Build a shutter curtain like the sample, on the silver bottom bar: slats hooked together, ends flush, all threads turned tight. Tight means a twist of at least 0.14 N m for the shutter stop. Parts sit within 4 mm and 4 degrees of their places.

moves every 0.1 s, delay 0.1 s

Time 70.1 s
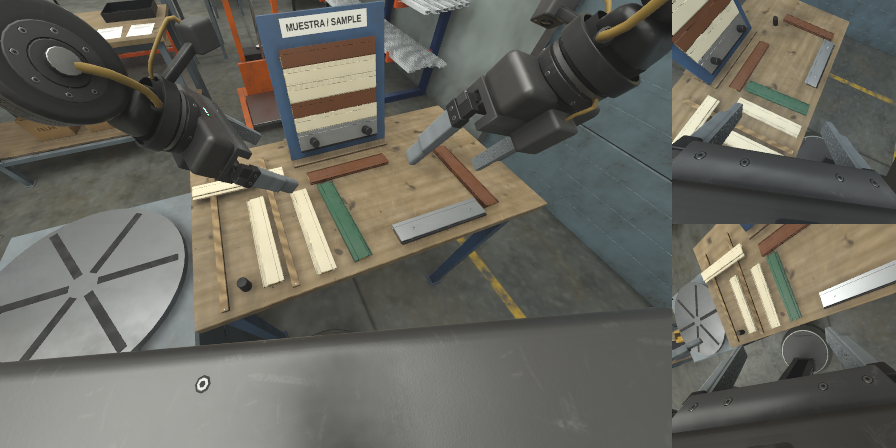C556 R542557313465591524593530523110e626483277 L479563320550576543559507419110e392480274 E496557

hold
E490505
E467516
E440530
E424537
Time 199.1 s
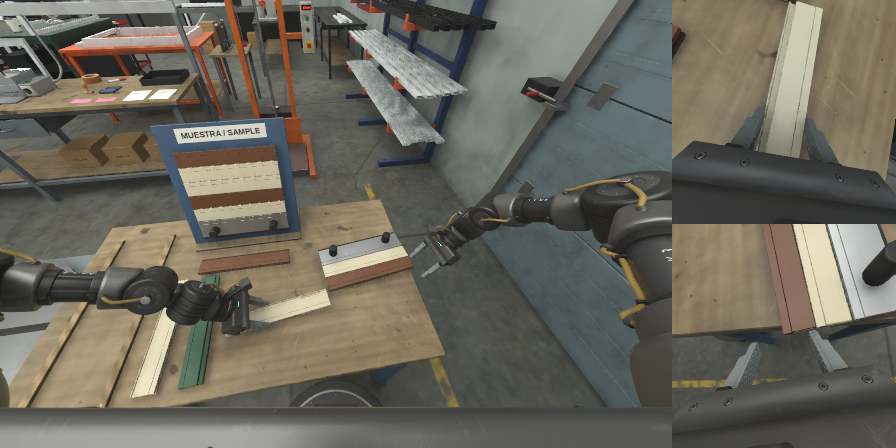C548 R572669352448584483470500595068e622565317 L453669310553583517531500405055e363578287 E500549

R499500500 L505500501
L506500501
L506500501
L506500501
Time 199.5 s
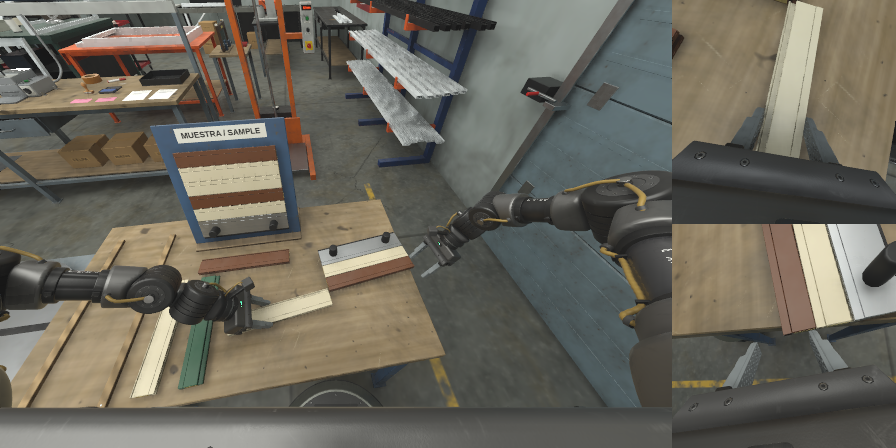C548 R572669352448584483470500595068e622565317 L455669310553583517531500405055e364579289 E500549

L506500501
L505500501
hold
hold
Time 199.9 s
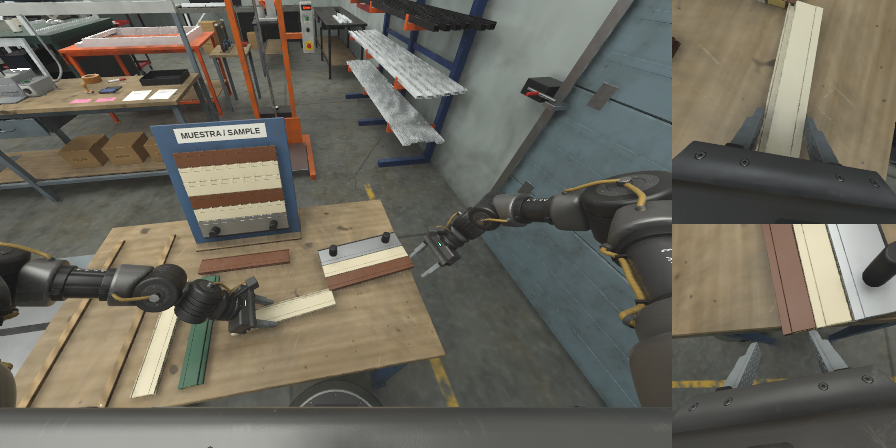C548 R572669352448584483470500595068e622565317 L457669311553583517531500405055e365580290 E500549

hold
L511500504
L524500508
L537500512
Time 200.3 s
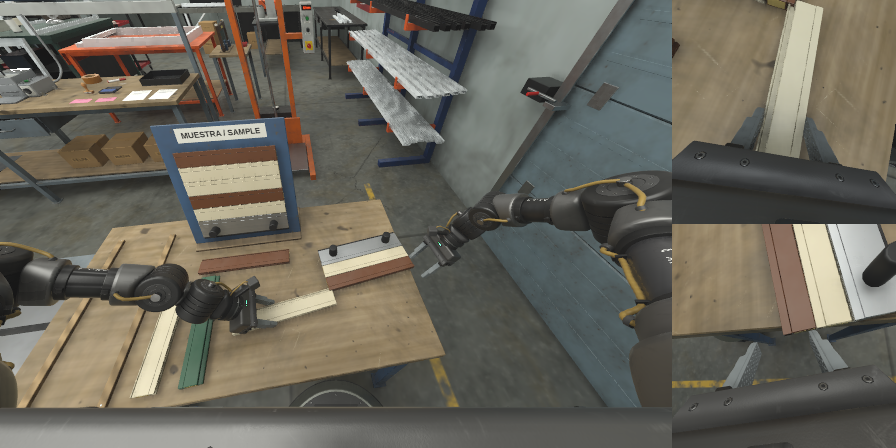C548 R572669352448584483470500595068e622565317 L459669311553583517531500405055e367580292 E500549

L544500514e537508534
L548500515e543507536
L548500515e544505534
L544500513
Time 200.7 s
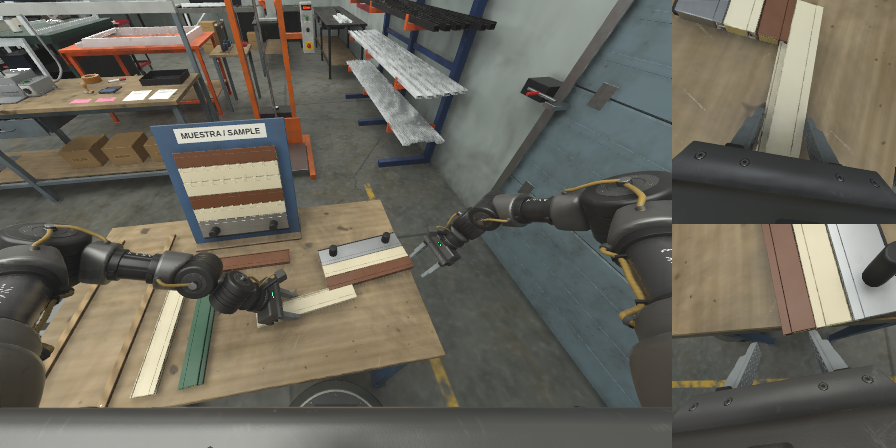C548 R572670352448584483470500595068e621565317 L476670317553583517531500405055e381584305 E500549

L540500512
L533500510
L525500507500500500513
L514500504
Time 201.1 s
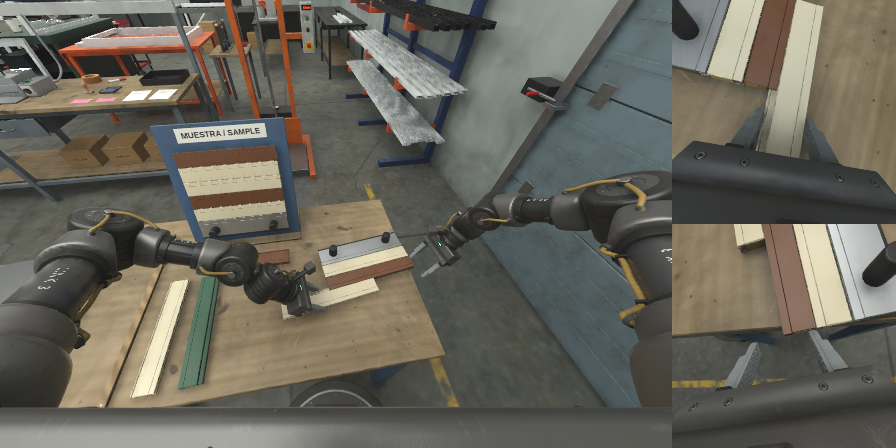C548 R572670352448584483470500595068e621565317 L492670322553583517531500405055e397586315 E500549

hold
hold
L498499499
L490499497500500499500
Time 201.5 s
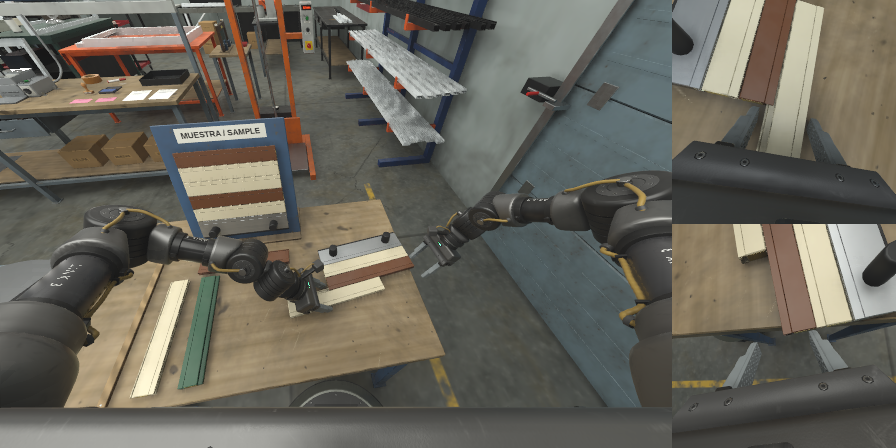C548 R572669352448584483470500595068e621565317 L496670324553583517531500405068e400586317 E500549

L479500494
L465500489500500499500
L456500486501500498500
L451500485e452494468
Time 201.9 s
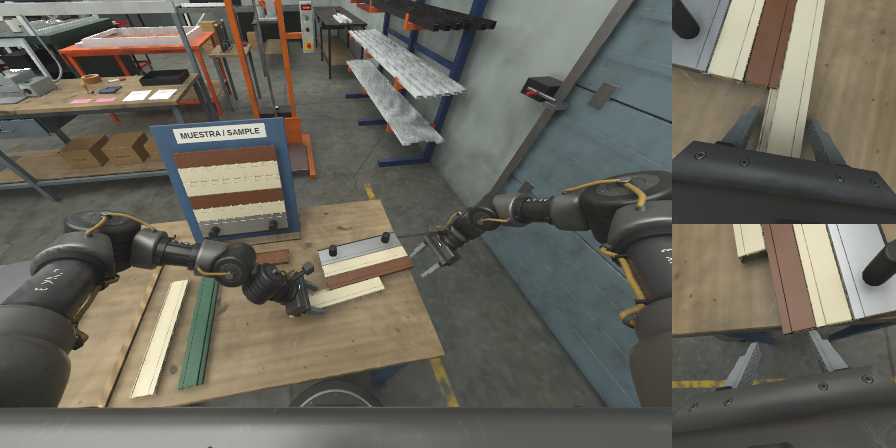C548 R571670352448584483470500595068e621565317 L488670321554583517531500405068e392586312 E500549

L453500485501500498500e456491468
L461499488e464492471
L472500491
L483500493
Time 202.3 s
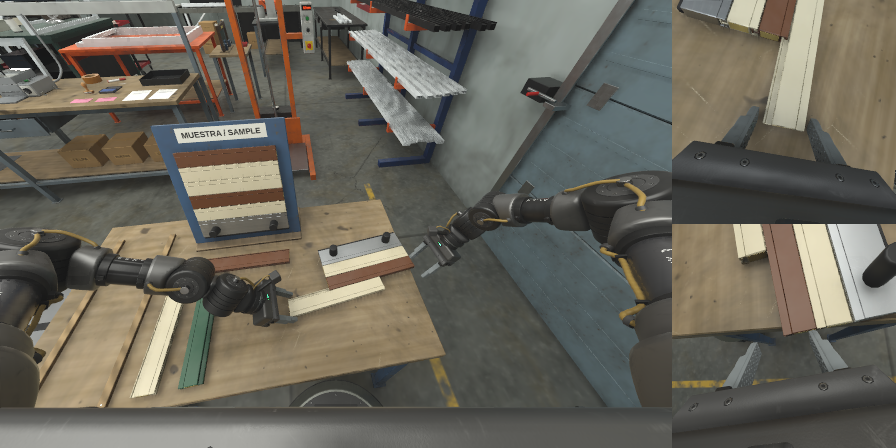C548 R572669352448584483470500595068e622565317 L469669315556581519531500405068e374583299 E500549

L491500492
L500500484
L507500477
L511500484
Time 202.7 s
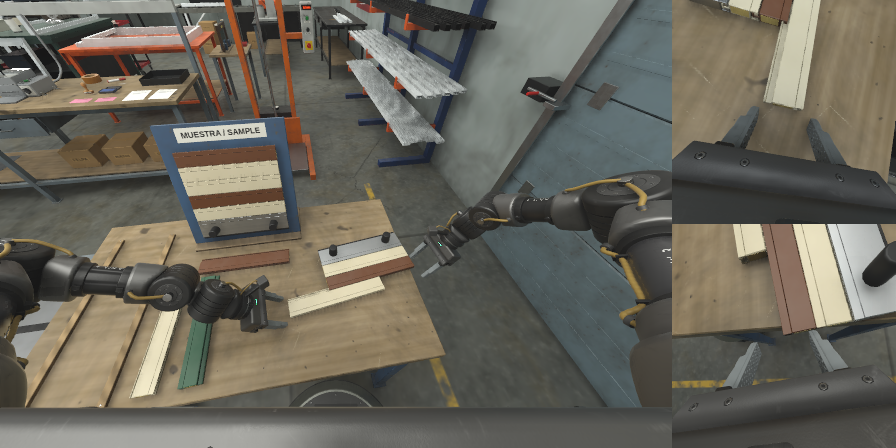C548 R572669352448584483470500595068e622565317 L465669311556581518531500405068e370583294 E500549

L514500497
L519500505
L523501507
L529500509e527505523
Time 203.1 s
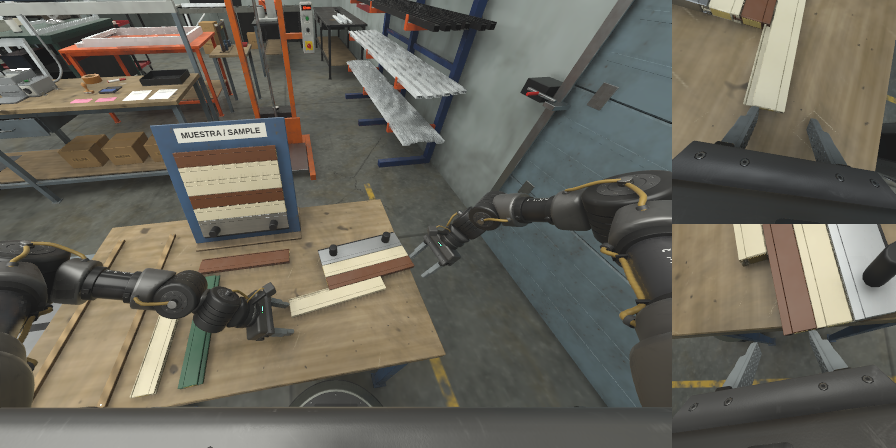C548 R572669352448584483470500595068e622565317 L471669308556581518531500405068e373586297 E500549

L535499511e533504527
L539499512e537504528
L539500512e538505525
L537500511e536504522
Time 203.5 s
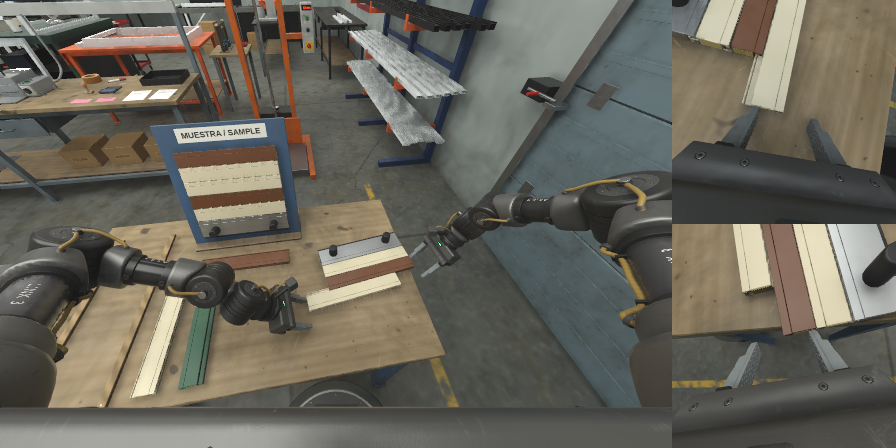C548 R572669352448584483470500595068e622565317 L484670312556581518531500405068e386588307 E500549

L533500510
L525500507
L517499505
L508499502
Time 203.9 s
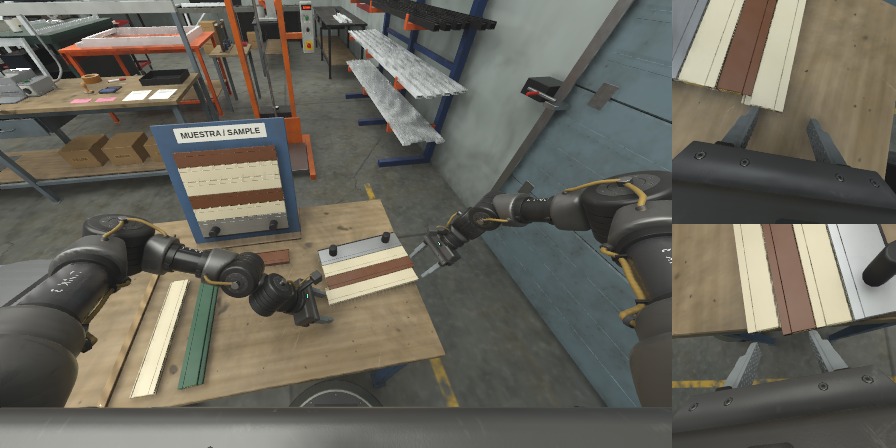C548 R572669352448584483470500595068e621565317 L497669316556581518531500405068e399590315 E500549

hold
hold
hold
hold
R504491501 L496492499
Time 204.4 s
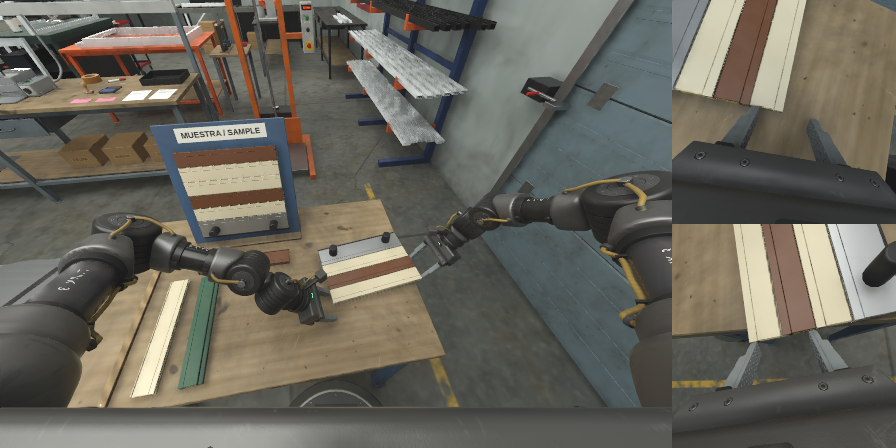C548 R572669352448584483470500595068e622565317 L500669317556581518531500405068e401590316 E500549

R508483502 L492483498
R507476502 L493477498
R503477499 L497478498
R500484500 L500485500
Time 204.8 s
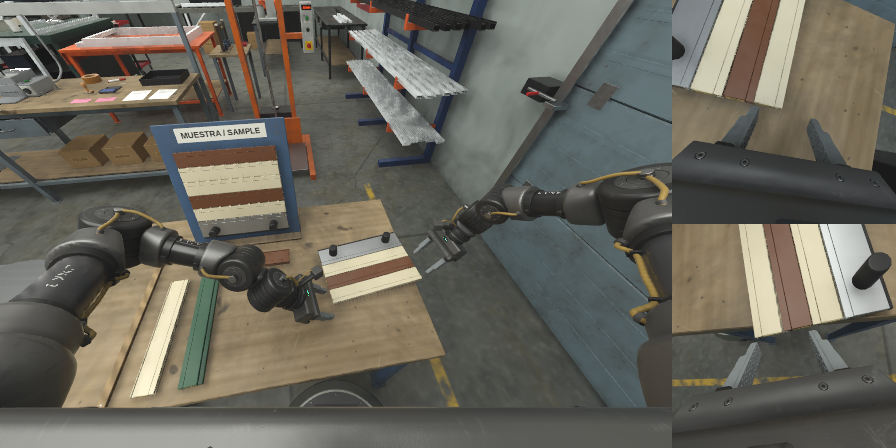C548 R574664353448584483470500595068e624561316 L497664316556581518531500405068e399586316 E500549

hold
hold
L500500500
B500500501
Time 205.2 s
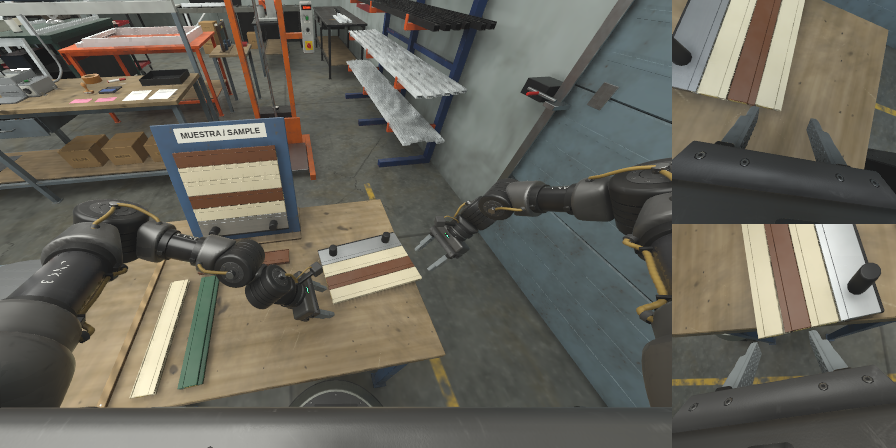C548 R574660353448584483470500595068e625558315 L497660316556581518531500405068e399583317 E500549

B497500510
B491500527
R498499500 B485499546
L497499498 B481499558
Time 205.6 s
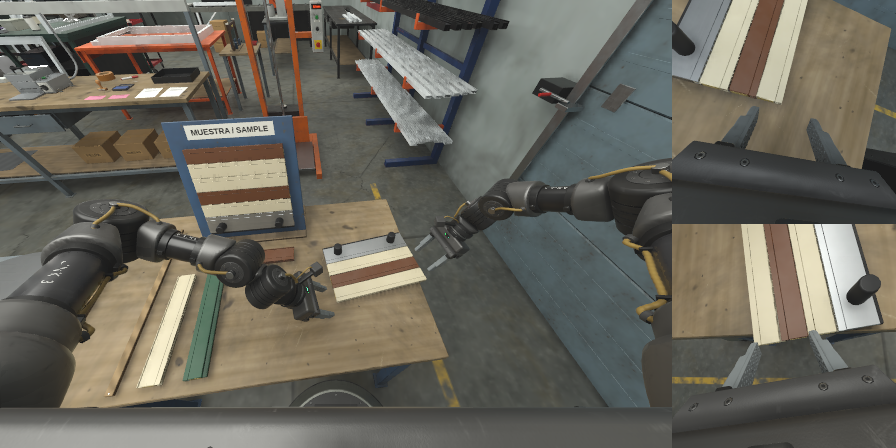C548 R574660352447583483470500595068e625558313 L497660316555581518531500405068e400583319 E500549

R496498499 B480499563
B481499559
B484499549
B489500533
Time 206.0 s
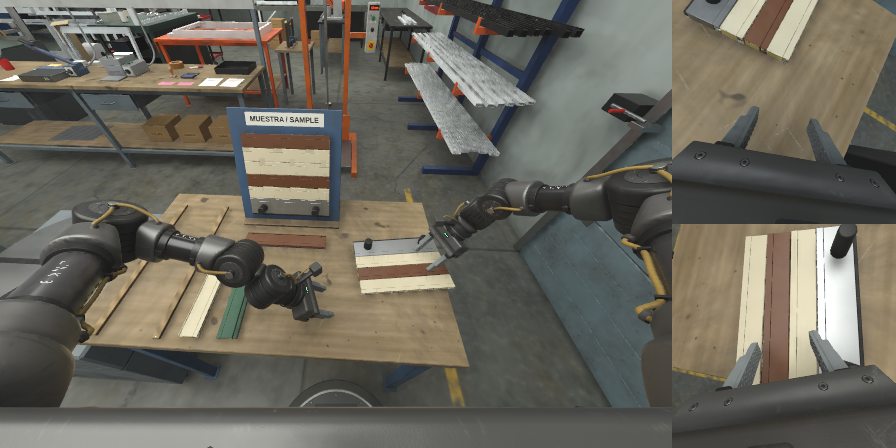C548 R574659353448584483470500595068e625558316 L497660316556581518531500405068e400583318 E500549

R503501500 B495500515
R503501499 L502500501
R502501500
hold
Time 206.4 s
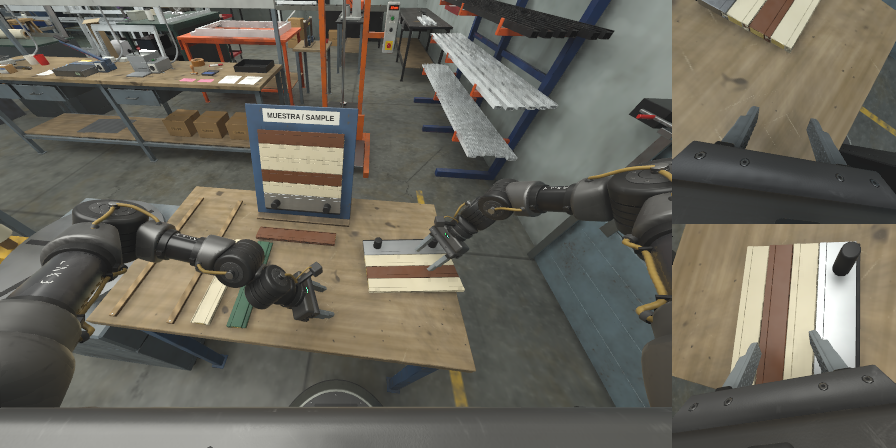C548 R574660353448584483470500595068e625558316 L497660316556581518531500405068e399583318 E500549

hold
hold
hold
hold
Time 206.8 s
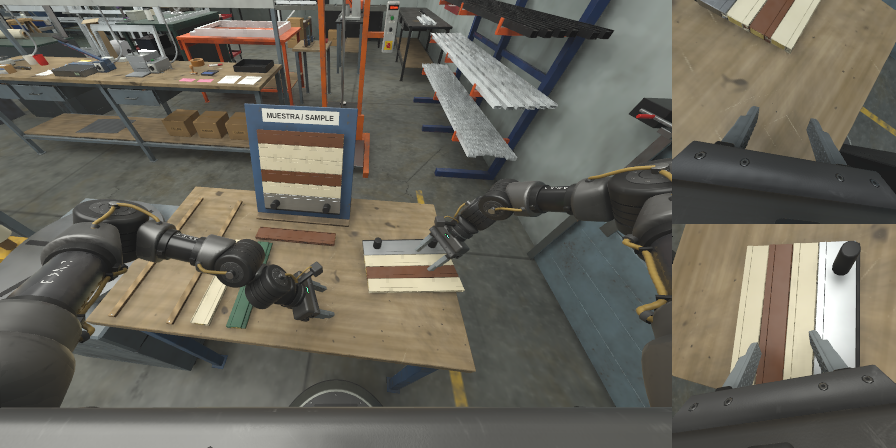C548 R574660353448584483470500595068e625558316 L497660316556581518531500405068e399583318 E500549

hold
L488500501500495500508
L474499501500490500500
L457499502500485500500
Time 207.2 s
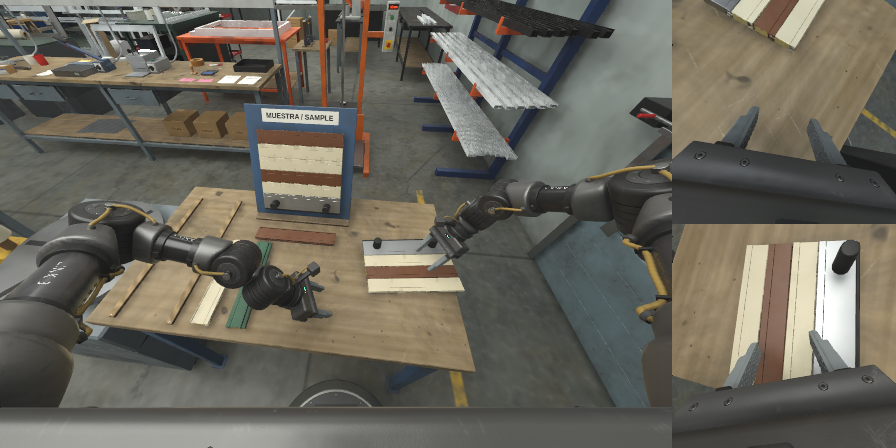C548 R574660352448584483470500595068e624558315 L494660316555581521535500406071e397583316 E500549

L446499503500481500500
L439500503500477500500e449498462
L438500503500476500500
L437499503500476500500
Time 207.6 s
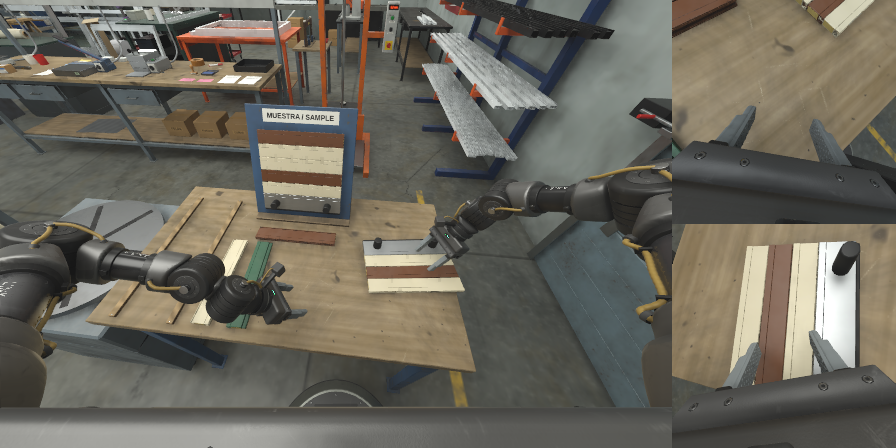C548 R574660353448584483470500595068e625558315 L472660317547581535560500420076e380583304 E500549

L437500503500477500500
L437499503500477500500
L437499503500477500500e467486454
L438499502500477500500
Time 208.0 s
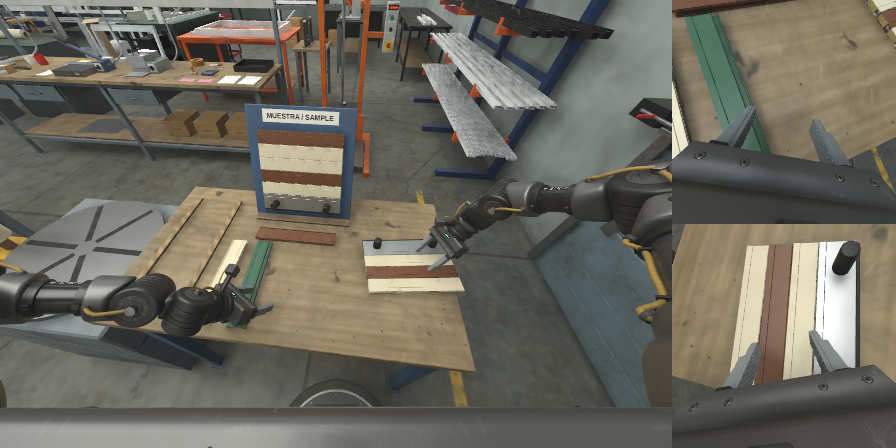C548 R574660353448584483470500595068e625558315 L446659318533581548583500444076e361581283 E500549

L437500502500477501500
L437500502500477501500
L441499501500478500500
L451499500500482500500
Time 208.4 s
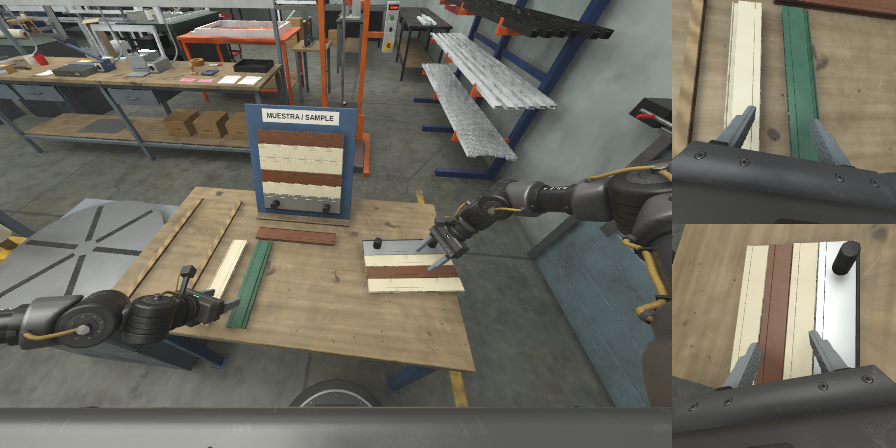C548 R574660353448584483470500595068e625558315 L420659319515581556597500474076e351574266 E500549

L465500501500487500500
L482500501500493500500
L494500501
hold
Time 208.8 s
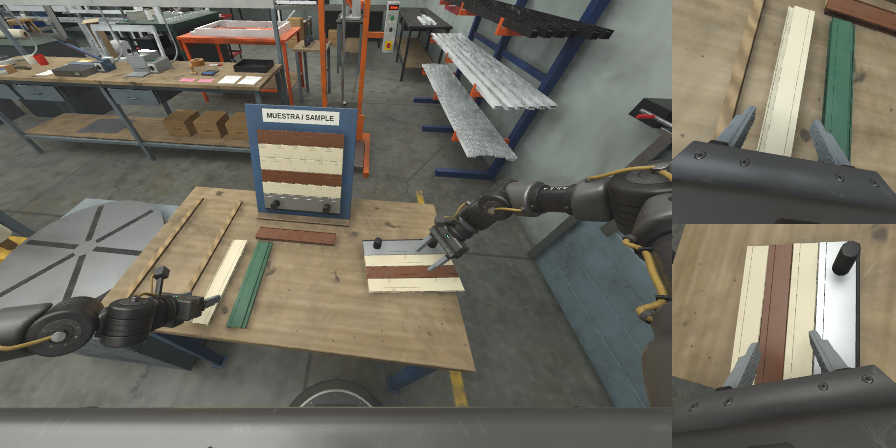C548 R574660353448584483470500595068e625558315 L407659319506582558599499490076e348569257 E500549

hold
L500506500
L500514500501500501500
L500520500
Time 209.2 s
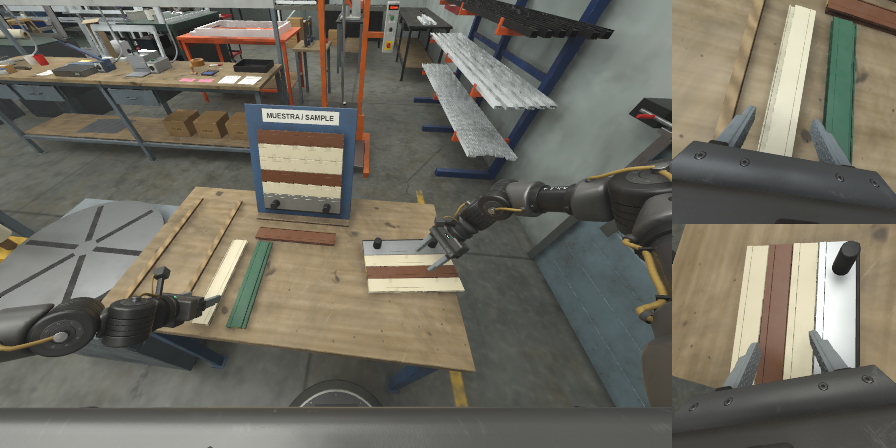C548 R574660353448584483470500595068e625558315 L407660319506582558600499490076e348570257 E500549

L500521500e504511508
L499517500
L500512500500500500460
L500506499500500500460
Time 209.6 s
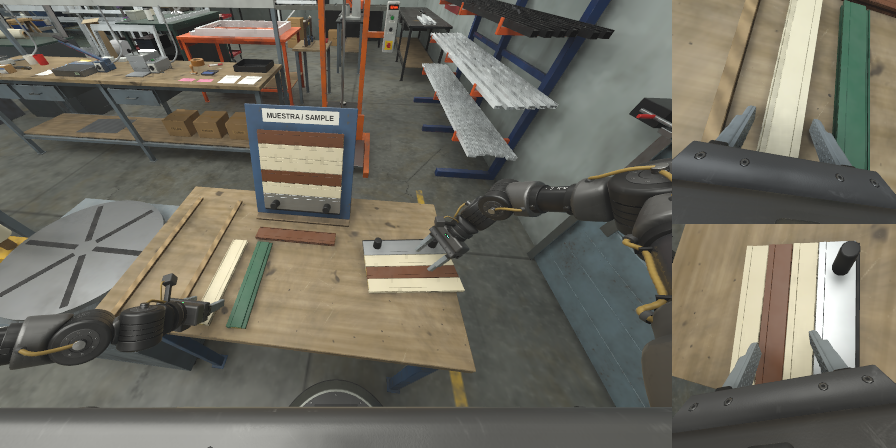C548 R574660353448584483470500595068e625558315 L407668319505581558600500490076e350574260 E500549

L501502499500500500460
L500500500500500500460
R501500499 L501498500500500500490
R508500495500502500500 L502490500500501500490
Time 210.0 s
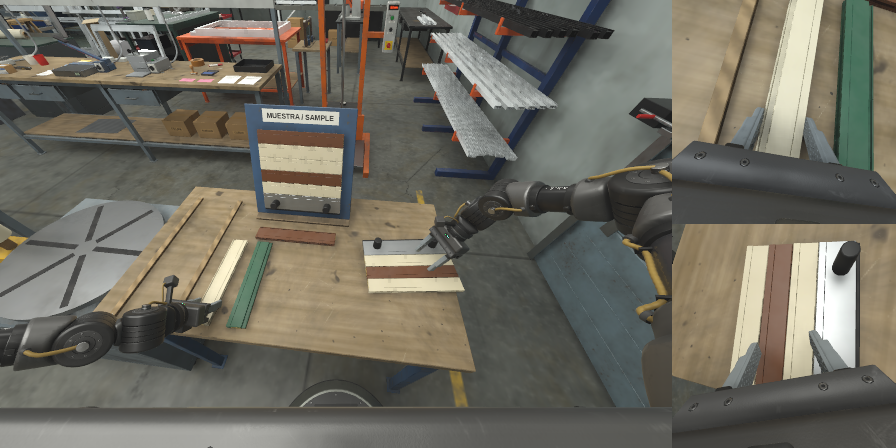C548 R574660353448584483470500595068e625558315 L407669319505581558600500490055e350575260 E500549

R516501489500504500500e518502486 L505481501500504500490
R527502482500506500500e528505476 L517480501500512500500
R536502477500508500500 L530485502499520500500
R542502474500509500500 L539492503499526500500
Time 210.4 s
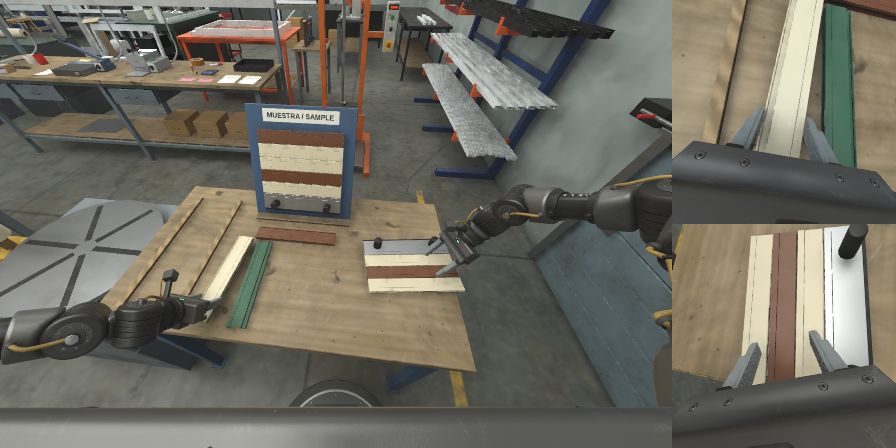C548 R582660347447584487476500597068e632559310 L412663319512581557598500479055e349572259 E500549

R543502473500509500500 L541497503499528500500
R543503472500509500500e532504459 L540500502500528500500e510502525
R542504473500509500500 L539500502500527500500e511501528
R537509476500509500500 L540500502499527500500
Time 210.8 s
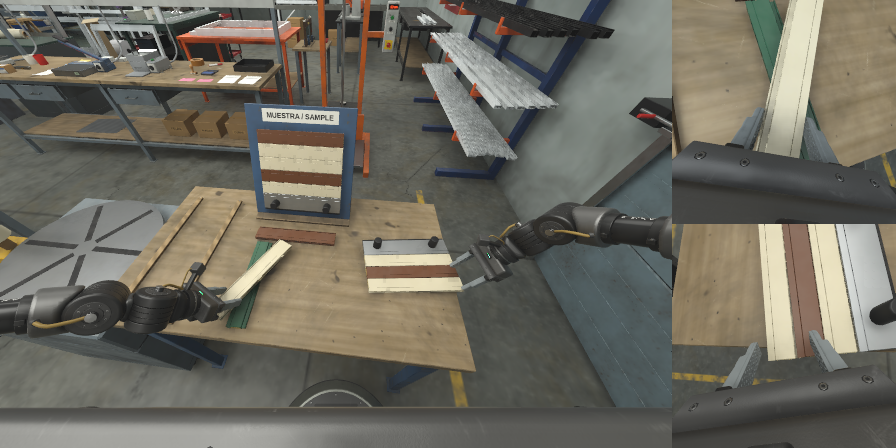C548 R600661336446584494489500599068e646559294 L428662320532582547582500443055e352573267 E500549

R529515481500507500500 L540500501499528501500
R513518489 L539500502500528501500
R500518497 L538500502500527500500
R492511501 L538500502499527500500
